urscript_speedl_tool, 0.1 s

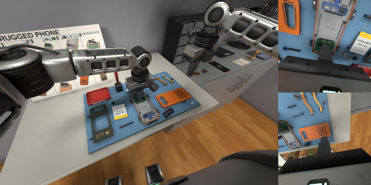R 223 265 361, 0 100 0, 91 0 40, 0. L 3 379 321, 0 100 1, -91 0 -40, 0. Base. Head -15 47. Camera 406, 0 73 68, 100 0 0

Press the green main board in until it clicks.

speedl(in_tool([0.128, -0.065, 0.001, -0.01, 0.03, -0.69]), a=5) # right
rq_move(195) # right
speedl(in_tool([-0.004, 0.008, -0.145, 0.00, 0.00, 0.00]), a=5) # left
rq_move(255) # left
set_base([0.000, 0.000, 0.00])
set_head([0.00, 0.00])
